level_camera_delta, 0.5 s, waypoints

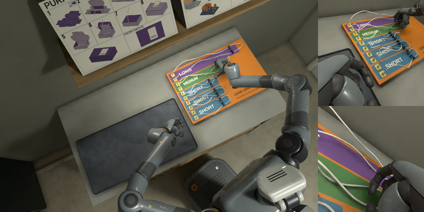R 298 1464 671, 5 100 0, -25 1 97, 5, tips 17 31 108, 25 61 109, 6 44 75, -13 40 67. L 57 1342 267, 70 69 -19, 13 -38 -92, 10, tips 17 -28 108, 26 -65 109, 6 -44 75, -13 -40 66. Base. Camera 1508, -5 96 29, 100 5 0

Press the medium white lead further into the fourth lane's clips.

R498518501500500500501t499500500i500500500m500500500r500500500 L500500500500500500499t500500500i500500500m500500500r500500500
